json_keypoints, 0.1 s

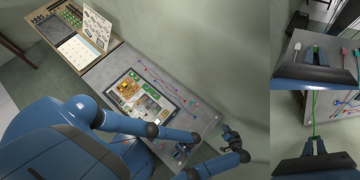R 756 -222 136, 52 61 -59, -60 76 26, 17. L 367 -189 18, -68 -15 -72, -21 98 0, 17. Base. Camera 201 -31 1155, 18 36 -92, 83 -55 -6
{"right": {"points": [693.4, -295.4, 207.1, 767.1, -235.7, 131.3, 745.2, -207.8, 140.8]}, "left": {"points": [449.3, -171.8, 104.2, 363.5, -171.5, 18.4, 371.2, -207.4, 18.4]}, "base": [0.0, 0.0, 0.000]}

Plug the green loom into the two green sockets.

{"right": {"points": [697.4, -298.6, 201.5, 767.6, -236.6, 125.8, 757.2, -220.6, 131.8]}, "left": {"points": [458.1, -168.5, 117.9, 374.0, -176.4, 32.0, 378.2, -195.9, 32.0]}}
